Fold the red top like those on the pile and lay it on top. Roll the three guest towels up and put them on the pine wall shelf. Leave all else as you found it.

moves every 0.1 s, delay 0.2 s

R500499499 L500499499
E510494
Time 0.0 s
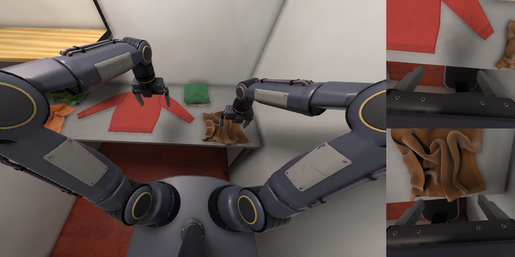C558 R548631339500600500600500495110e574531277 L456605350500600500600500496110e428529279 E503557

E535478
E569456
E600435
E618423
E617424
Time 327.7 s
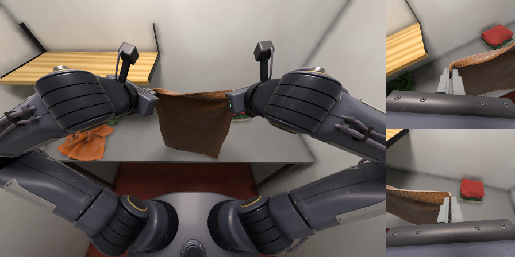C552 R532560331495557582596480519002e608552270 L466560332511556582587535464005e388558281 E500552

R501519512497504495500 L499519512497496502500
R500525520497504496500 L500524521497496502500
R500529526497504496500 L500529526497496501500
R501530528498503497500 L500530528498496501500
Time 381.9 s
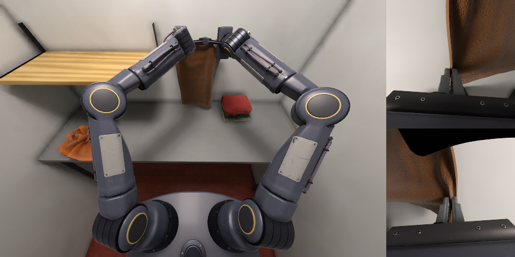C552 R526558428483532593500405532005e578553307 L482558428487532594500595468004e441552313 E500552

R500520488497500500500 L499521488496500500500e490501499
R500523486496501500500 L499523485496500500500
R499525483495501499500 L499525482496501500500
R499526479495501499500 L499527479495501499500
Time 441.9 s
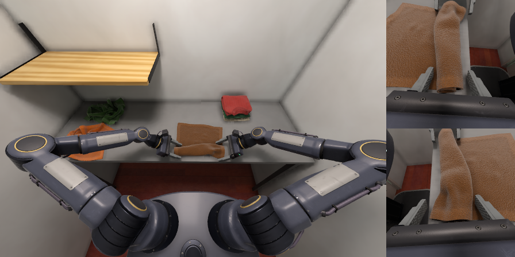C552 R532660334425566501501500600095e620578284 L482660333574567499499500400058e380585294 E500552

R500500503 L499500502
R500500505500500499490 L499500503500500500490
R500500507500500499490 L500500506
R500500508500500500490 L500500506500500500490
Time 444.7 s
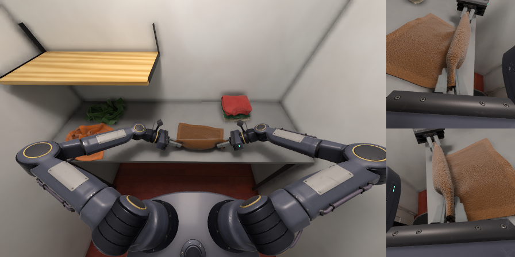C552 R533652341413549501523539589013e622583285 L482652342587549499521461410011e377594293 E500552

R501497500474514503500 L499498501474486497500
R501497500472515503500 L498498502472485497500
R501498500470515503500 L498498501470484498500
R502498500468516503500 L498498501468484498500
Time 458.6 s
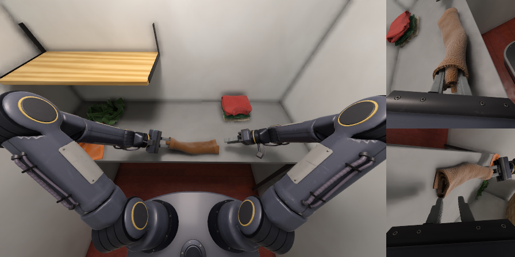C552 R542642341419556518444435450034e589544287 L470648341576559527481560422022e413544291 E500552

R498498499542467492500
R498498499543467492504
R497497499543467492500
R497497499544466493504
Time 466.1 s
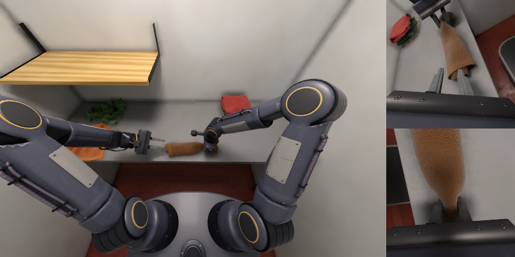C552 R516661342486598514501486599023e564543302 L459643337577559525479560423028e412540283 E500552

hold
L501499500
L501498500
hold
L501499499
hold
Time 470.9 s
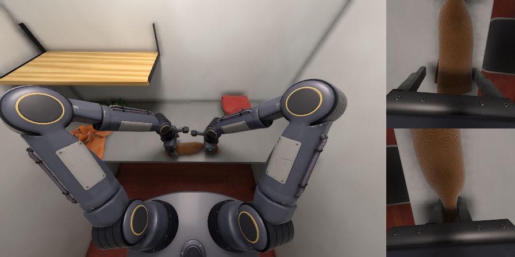C552 R516661342486598514501486599023e564543302 L477657340515598513499514401100e422545299 E500552

L501506500500500501470
L500502500
L500501501500500500460
L500501501501499500468
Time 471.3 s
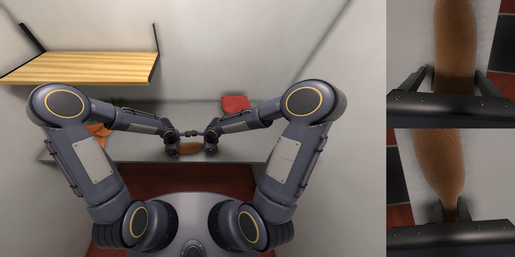C552 R516661342486598514501486599023e564543302 L477660340514598513499513401086e425546302 E500552

L500501501501500500467
L500501501500500500500
L500500501500500500490
L500500501500500500490
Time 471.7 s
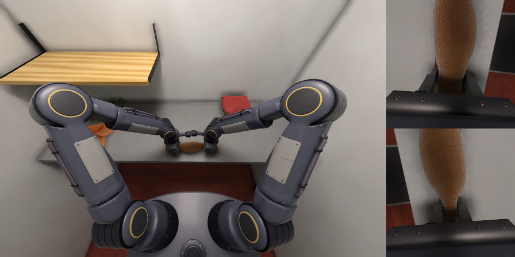C552 R516661342486598514501486599023e564543302 L477661341514598514499514401039e425546302 E500552

L500500500500500500490
hold
L500500499500500500495
hold
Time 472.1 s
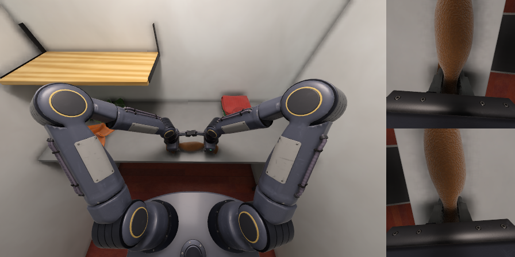C552 R516661342486598514501486599023e564543302 L478661341514598514499514401026e425547303 E500552

hold
hold
R500491498501500500500 L499491500501500500500
R500480498502500500500 L499480500502500500500
R500473497503500500500 L500473499503500500500
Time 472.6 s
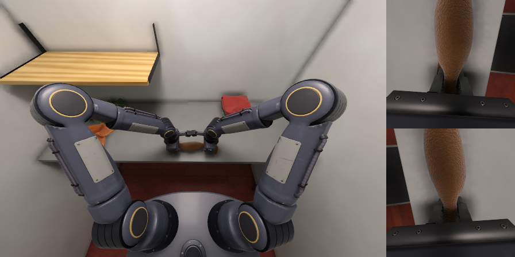C552 R516660341486598514501486599023e564543301 L477660341514598514499514401024e424546302 E500552

R500471497503500500500 L501471499503500500500
R500469498503500500500 L500469500504500500500
R500468499504500500500 L500468500505500500500
R500466500505500500500 L500466500505500500500
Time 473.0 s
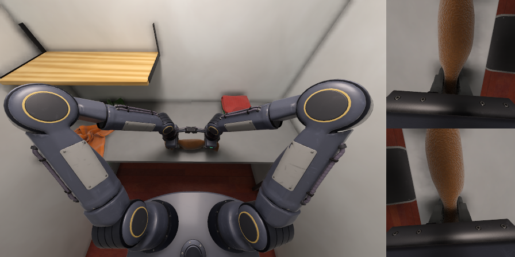C552 R516646341486597519501481598023e568538292 L477647341514597519499519402023e422541293 E500552

R500465499505500500500 L500465500505500500500
R500461500506500500500 L500461500506500500500
R500460499507500500500 L500460499507500500500
R500459499508500500500 L501459499508500500500
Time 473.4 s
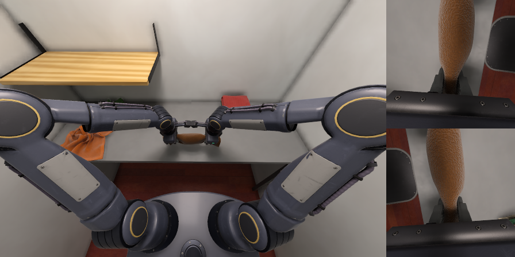C552 R516632341486595527501473596023e571533281 L477632342514595526499527404023e421536282 E500552

R500457499508500500500 L500457500508500500500
R500456500509500500500 L500455500509500500500
R500453500510500500500 L500452500510500500500
R501452500511500500500 L501451500510500500500
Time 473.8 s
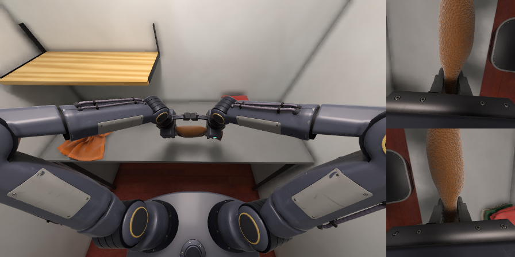C552 R515616341486592536501464593022e574530268 L477617342514592536499537407022e420532268 E500552

R500449500511500500500 L500449500511500500500
R500447500511500499500 L500447500512500500500
R500450500511500499500 L500450499511500500500
R500466500508500500500 L500466499508500500500
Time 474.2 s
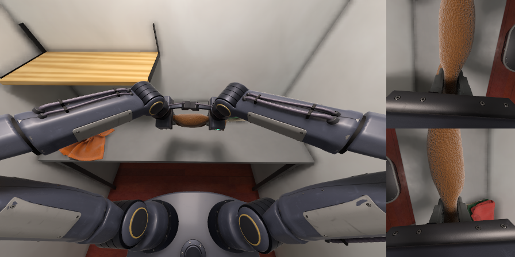C552 R516593341486585551500448586022e577530257 L477593342514585551499552415022e420530254 E500552

hold
R500499500 L500499500
hold
hold
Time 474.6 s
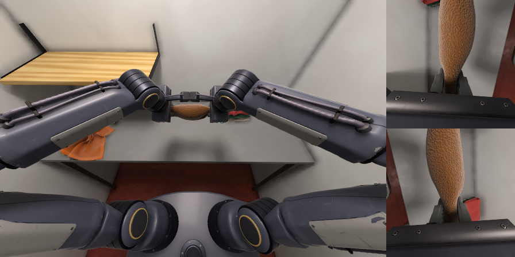C552 R516588342486582555501444583022e578530253 L478588342514582555499556417022e419530250 E500552

hold
hold
L499500499
hold
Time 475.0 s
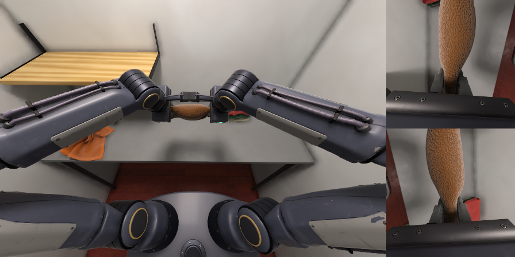C552 R516588342486582555501444583022e578530253 L477588342514582555499556417022e420530250 E500552

hold
hold
hold
hold
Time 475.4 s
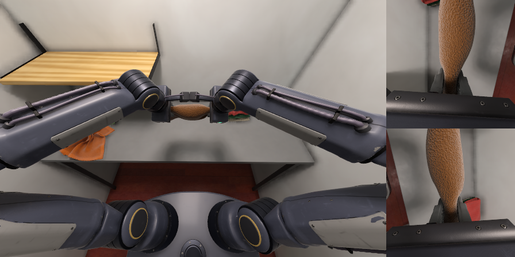C552 R516588342486582555501444583022e578530253 L477588342514582555499556417022e420530250 E500552

hold
R500496499 L500496499
R500490499e500491500 L500490499e500491499
R500482499e500482500 L500482499e500482500
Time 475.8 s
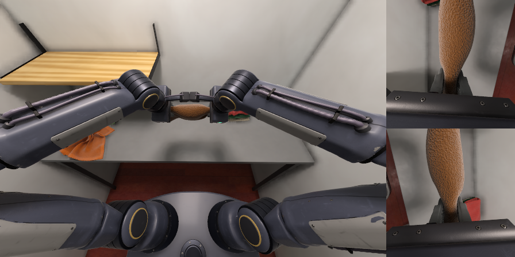C552 R516587342486582555501444583022e578530253 L477587342514582555499556417022e420530250 E500552

R500475499e500477500 L500476499e500476500
R500471499e500477499 L500472499e500477499
R500472499e500478499 L500471499e500478499
R500475499e500478499 L500475499e500478499
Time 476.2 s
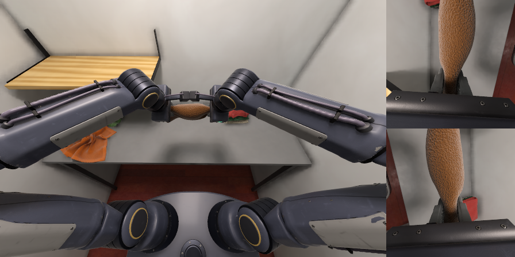C552 R516586342486582555501444583022e578531253 L477586342514582555499556417022e420531249 E500552

R501478499e500478500 L500478499e500478500
R500478499e500478500 L499478499e500477500
R500478499e500478500 L500477499e500478500
R500479499e500478500 L500478499e500478500
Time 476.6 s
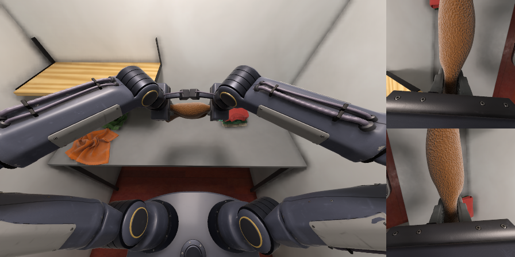C552 R516586342486582555501444583022e578530253 L477586342514582555499556417022e420530249 E500552

R500478499e500478500 L500478499e500478500
R501477499e500478500 L500478499e500478500
R500478498e500478500 L500479499e500478500
R500484498e500478500 L500484498e500478500
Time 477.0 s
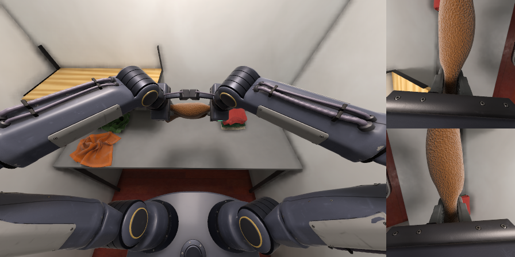C552 R516586342486582555501444583022e578530253 L477586342514582555499556417022e420530249 E500552

R500491499e500485501 L500490499e500485500
L500496499
hold
hold
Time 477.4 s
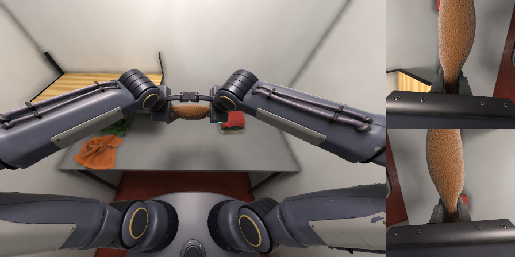C552 R516588342486582555501444583022e578530254 L477588342514582555499556417022e420530250 E500552

hold
hold
B500502500
B502508500
B504517500
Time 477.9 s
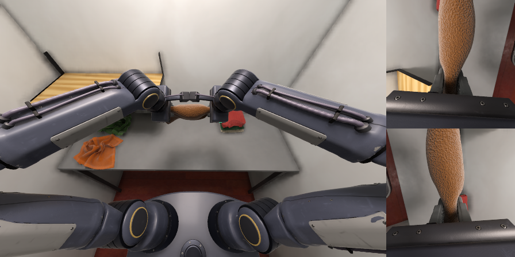C552 R516588342486582555501444583022e578530253 L477588342514582555499556417022e419530250 E500552

B507527499
B509536499
B512545499
B513552500
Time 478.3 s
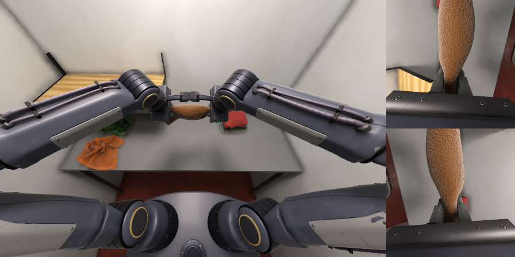C552 R515587342486582555501444583022e575530254 L477587342514582555499556417022e416530250 E500552

B514559499
B516564499
B517568499
B517569499
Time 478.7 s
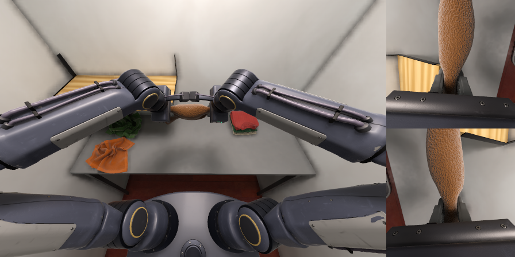C552 R515587342486582555501444583022e573530254 L477588342514582555499556417022e415530251 E500552

B518571498
B518571498
B517568499
B516565499
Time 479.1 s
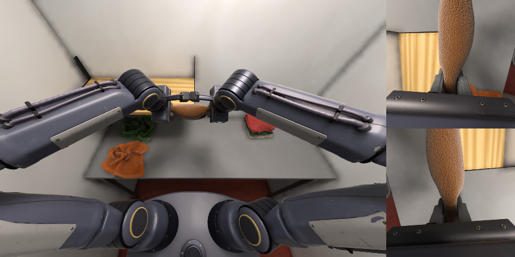C552 R516587342486582555501444583022e578530253 L477588342514582555499556417022e420530250 E500552

B515562499
B513555499
B512549499
B510540500
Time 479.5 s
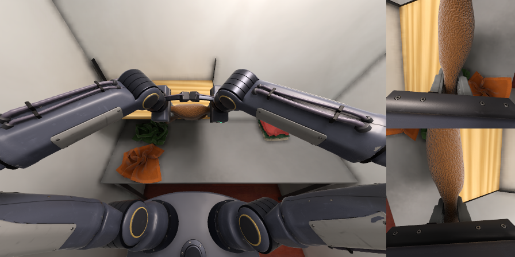C552 R516587342486582555500444583022e578530253 L477588342514582555499556417022e420530249 E500552

B508532500
B506522500
B503512499
hold
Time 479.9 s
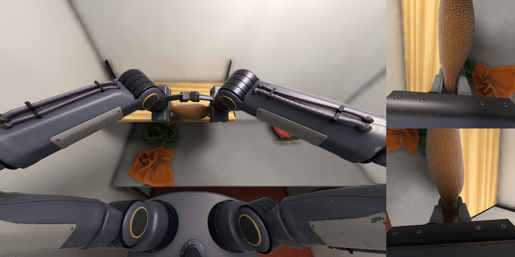C552 R516587342486582555500444583022e578530253 L478588342515582555499556417022e420530250 E500552

hold
hold
hold
hold
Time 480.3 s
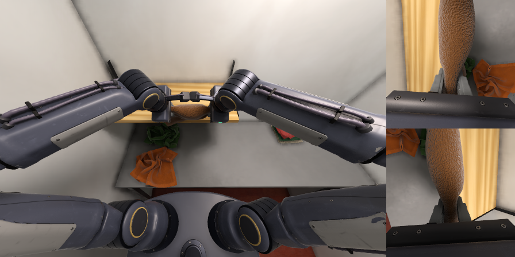C552 R516587342486582555501444583022e578530254 L477587342514582555499556417022e419530250 E500552

hold
hold
hold
R499488500 L499488500500499500500
R498477502501499500500 L498477501500498500500
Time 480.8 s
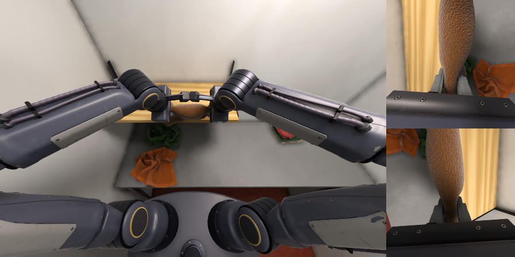C552 R516587342486582555501444583022e578530253 L477588342514582555499556417022e420530250 E500552

R498475504 L498474502
R498482506 L498481504
R496490513 L496490511
R495495521 L494496520
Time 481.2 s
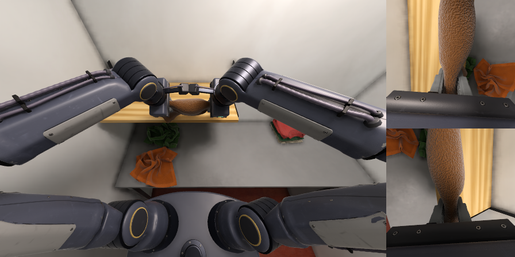C552 R515579344486582556500444583022e577530255 L476579343513582555500556417022e420530250 E500552

R493499533 L493500532
R493500541500500500500 L493499540
R493500541 L493499540
R494500535 L493500535
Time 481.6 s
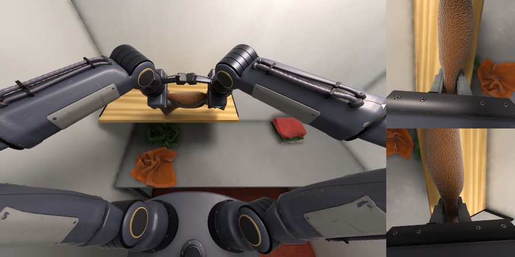C552 R512578356486582555500444583022e574530266 L474578355513582555500556417022e420530260 E500552

R495499529 L494499529
R495498528 L495498528
R495499530 L495499530
R495499531500500500500 L495500531
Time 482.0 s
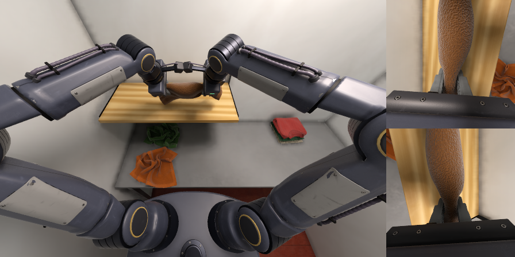C552 R510578368486582555500444583022e569532278 L472578367513582555500556417022e420532271 E500552

R495499531 L495499532
R495499530 L495499531
R495499530 L495499530500500500500
R496499530 L495499530
